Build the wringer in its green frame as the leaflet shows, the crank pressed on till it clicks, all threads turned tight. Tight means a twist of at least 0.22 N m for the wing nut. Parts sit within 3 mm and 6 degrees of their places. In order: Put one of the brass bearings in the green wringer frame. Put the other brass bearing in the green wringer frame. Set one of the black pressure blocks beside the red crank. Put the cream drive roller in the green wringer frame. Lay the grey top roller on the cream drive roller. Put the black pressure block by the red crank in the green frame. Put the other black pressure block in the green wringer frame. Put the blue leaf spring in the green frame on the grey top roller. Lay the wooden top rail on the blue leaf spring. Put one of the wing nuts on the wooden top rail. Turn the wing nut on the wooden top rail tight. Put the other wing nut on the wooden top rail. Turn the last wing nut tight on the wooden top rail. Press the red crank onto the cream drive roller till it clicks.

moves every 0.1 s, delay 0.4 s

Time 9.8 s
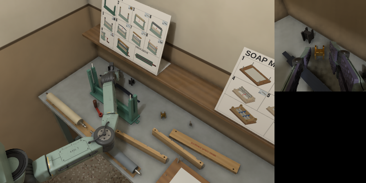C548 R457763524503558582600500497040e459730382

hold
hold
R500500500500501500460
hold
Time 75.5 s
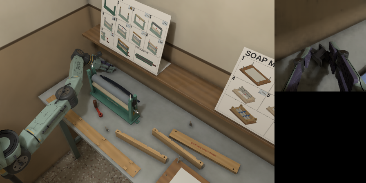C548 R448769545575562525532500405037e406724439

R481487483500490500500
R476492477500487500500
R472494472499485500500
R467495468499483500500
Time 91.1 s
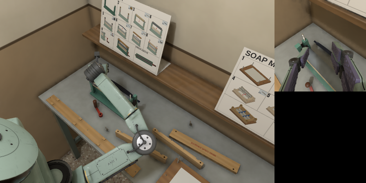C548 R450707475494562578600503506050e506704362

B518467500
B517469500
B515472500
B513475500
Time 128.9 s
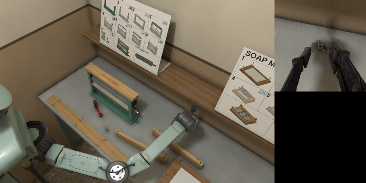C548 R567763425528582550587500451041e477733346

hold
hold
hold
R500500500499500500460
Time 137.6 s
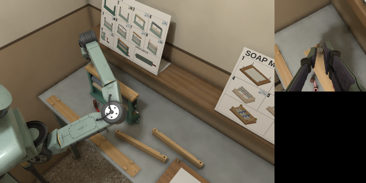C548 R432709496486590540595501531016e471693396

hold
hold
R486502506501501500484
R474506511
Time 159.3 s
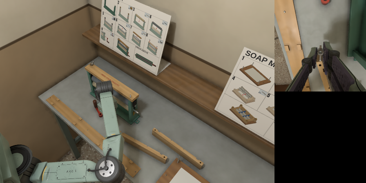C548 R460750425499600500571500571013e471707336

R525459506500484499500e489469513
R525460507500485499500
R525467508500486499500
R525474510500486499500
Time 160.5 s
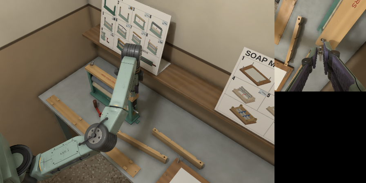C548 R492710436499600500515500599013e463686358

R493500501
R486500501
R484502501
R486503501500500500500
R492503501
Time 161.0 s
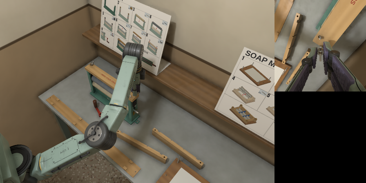C548 R493710437500600500513500599013e463686360

hold
hold
hold
hold
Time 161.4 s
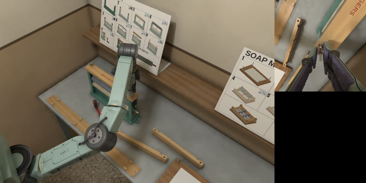C548 R487711437500600500513500599013e463686358

R499502500
R499504500
R500505500
R501505500
R500505500
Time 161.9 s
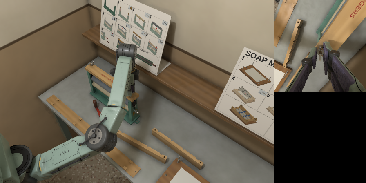C548 R487711437500600500513500599013e463686358

R500505500
R500505500
R500504500
hold
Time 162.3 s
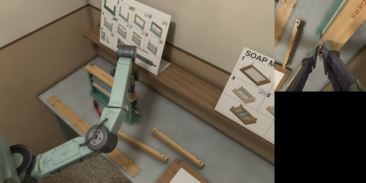C548 R487713438500600500513500599013e464687357

hold
R500500500500500500511
hold
hold
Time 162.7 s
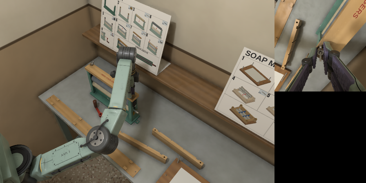C548 R487715438500600500513500599013e464688357

hold
R500498500
R500489500
R500481500501500500500
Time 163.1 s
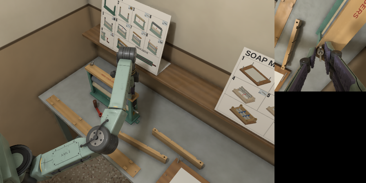C548 R487715438500600500513500599022e464688357

R500485500
hold
hold
hold
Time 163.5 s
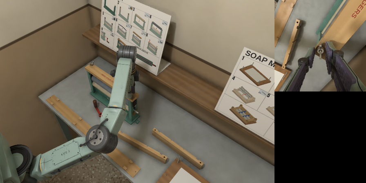C548 R487712438500600500513500599024e464687357

R500499500
R504501507500500500476
R510503518499500500500
R511510520
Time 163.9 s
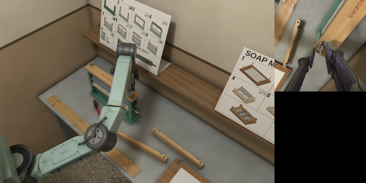C548 R487710438500600501513499599024e463686358

R505518512
R507518497
R514509485
R516502478
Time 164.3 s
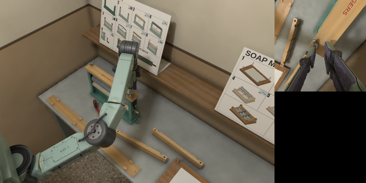C548 R489711442500600500513500599016e462686363

R509499476
R501500476
R492500481
R482500489
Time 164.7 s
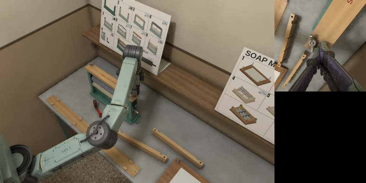C548 R494716440500600500514500599000e463689363

R470499497
R465499503
R468499508
R478500513
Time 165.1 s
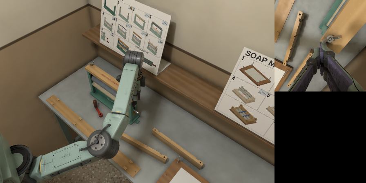C548 R493716431500600500514500599000e465689353

R489500520500500501500
R500500524
R511500524
R521501518
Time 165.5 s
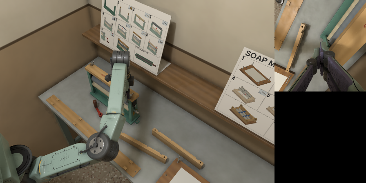C548 R480716433501600500513500599000e465688350

R527501511
R528500501
R525500492
R521500483
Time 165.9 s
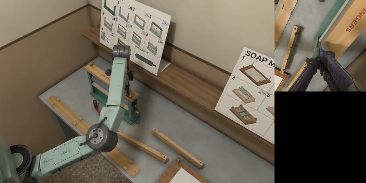C548 R481716442500600499513501599000e464688359

R515500477
R507500475
R498500477
R487500483
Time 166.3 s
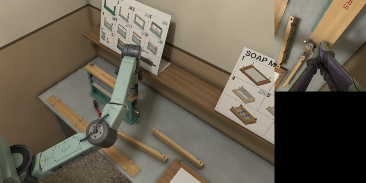C548 R492716442499600500514500599000e463689364

R475500492
R468499501
R465499505
R472500509
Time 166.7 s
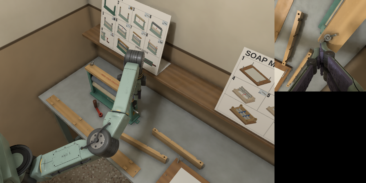C548 R494716432500600500514500599000e465689354

R483500515
R495500521
R505500524
R514500522
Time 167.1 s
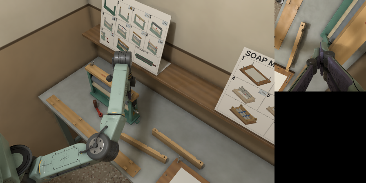C548 R481716432501600500513500599000e465688349

R522500518
R526501509
R527501499
R525500489
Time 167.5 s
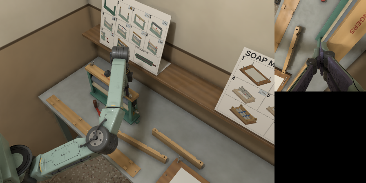C548 R480716441500600500513500599000e464688357

R522500479
R514500474
R503500473
R491500480
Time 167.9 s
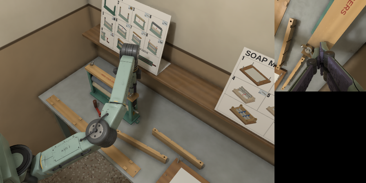C548 R490716443499600500513501599000e463688364

R482500487
R473499496
R464499502
R465499508
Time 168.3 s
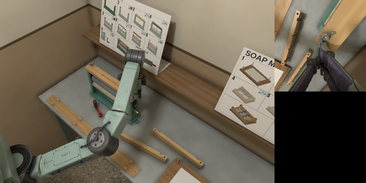C548 R495716433500600500514500599000e465689356

R477500512
R490500518
R499500523
R509500523
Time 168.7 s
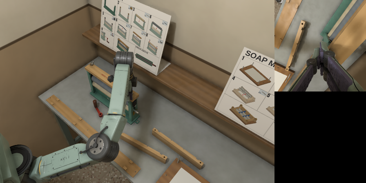C548 R482716432501600500513500599000e465688349

R519500521
R527501514
R529501504
R528500493
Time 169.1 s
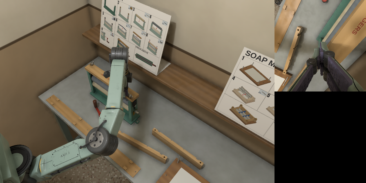C548 R479716439500600500514501599000e464687355

R526500482
R517500475
R506500473
R496500477
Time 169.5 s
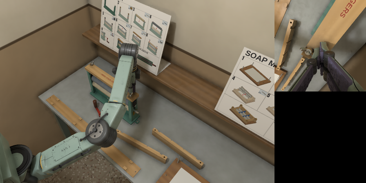C548 R489716444499600500513501599000e463688364

R489500483
R478500492
R465500501
R463499507
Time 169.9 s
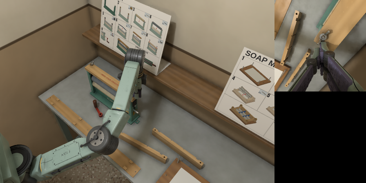C548 R495716434500600500514500599000e465688357

R471499510
R484500514
R494500521
R505500525
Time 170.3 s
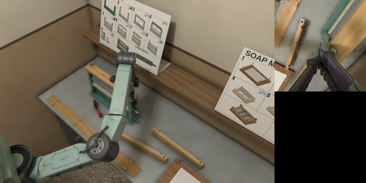C548 R484716432500600500513500599000e465688349

R516500524
R518494517
R511483508
R503479502
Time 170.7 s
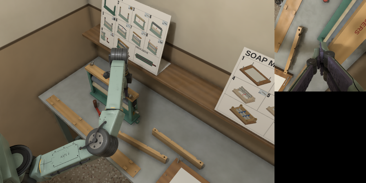C548 R478716438500600500514500599000e465687354

hold
hold
R500501500
hold
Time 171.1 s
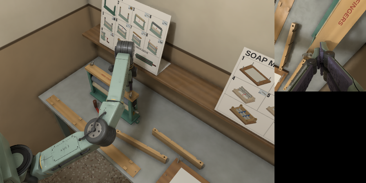C548 R484712444499600500513500599000e462686364

R501499498500508500540
R503500494500521500540
R504501491500530500540
R504501490500533500540
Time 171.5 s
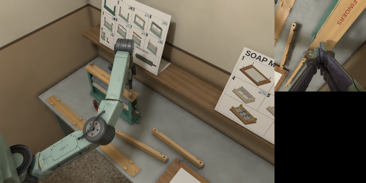C548 R484710444500600500513500599000e461685365

R505501490500534500535
R505501491500534500500
R503501493500533500500
R502501495500534500500
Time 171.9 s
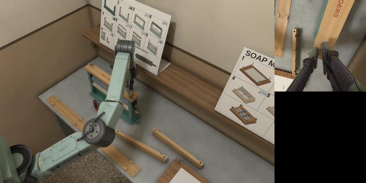C548 R485710442500600500544500590013e461684362

R501502498500534500500
R500503499500534500500
R500503500500533500500
R500503500500534500500
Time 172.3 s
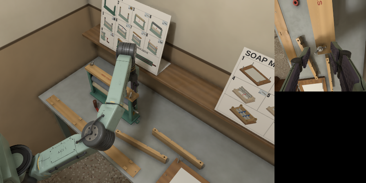C548 R487711438500600500582500558044e461682358

R500507500500528500500
R500513500500519500500
R500514500500510500500
R500507500
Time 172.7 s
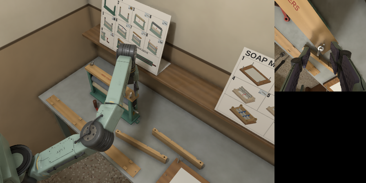C548 R487712438500600500599500511044e461680357

hold
hold
hold
R500500500500500500460
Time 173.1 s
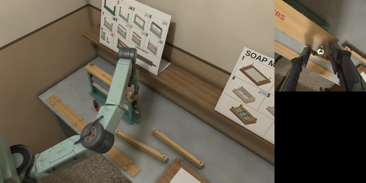C548 R487717438500600500599500486044e461681355

R500500500500500500460
R500500500500500500460
R500500500500500500462
hold
hold
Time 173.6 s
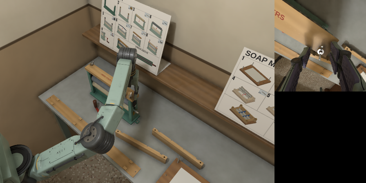C548 R487716438500600500599500486043e461681355

hold
hold
hold
hold
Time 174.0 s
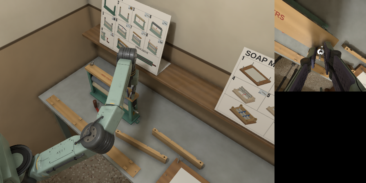C548 R487716438500600500599500486014e461681355

R500500500500511500500
R500500500500530500500
R500500500500544500500e500500500
R500500500500549500500
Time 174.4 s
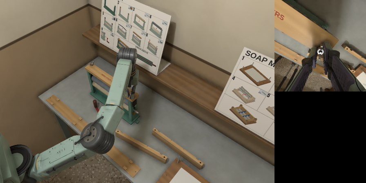C548 R487716438500600500599500486013e461681355

R500500500500550500500e500499500
R500500500500550500500e501502500
R500500500500550500500
R499500500500551500500e501502500
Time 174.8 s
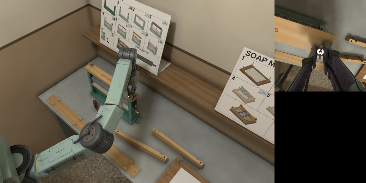C548 R487716438500600500587500451012e461680355

R499500500500550500500
R499500499500550500500e499498499
R499500499500551500500e501502500
R499500499500550500500
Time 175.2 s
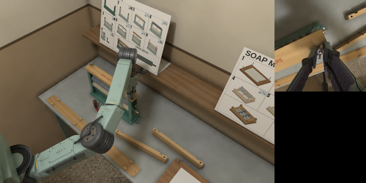C548 R487716438500600500531500405012e461680355

R499500499500542501500e499498501
R499500499500531501500
R500500500500500500500
hold
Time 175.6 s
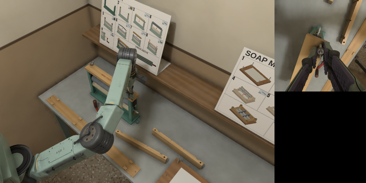C548 R487716438501600500459501409013e461680355

hold
hold
hold
R500500500500499500532
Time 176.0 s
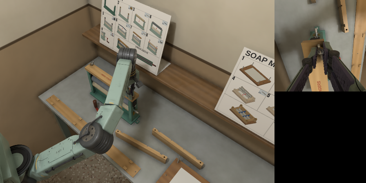C548 R487716438501600501429501430012e460679354

hold
hold
hold
hold
hold
